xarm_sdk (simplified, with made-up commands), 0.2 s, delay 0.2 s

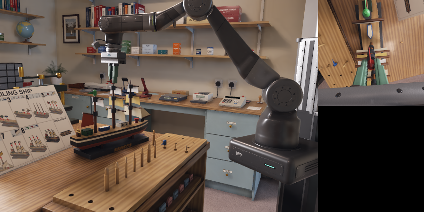R 473 -528 302, 3 1 -100, 29 -96 0, 13. Base. Camera 928 543 403, -54 -82 -18, -84 54 3
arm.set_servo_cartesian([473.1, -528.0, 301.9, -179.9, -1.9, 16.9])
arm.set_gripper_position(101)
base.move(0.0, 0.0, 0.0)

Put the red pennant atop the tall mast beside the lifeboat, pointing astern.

arm.set_servo_cartesian([469.1, -529.2, 300.1, -179.9, -1.9, 16.8])
arm.set_gripper_position(54)
base.move(-0.2, -0.1, 0.0)
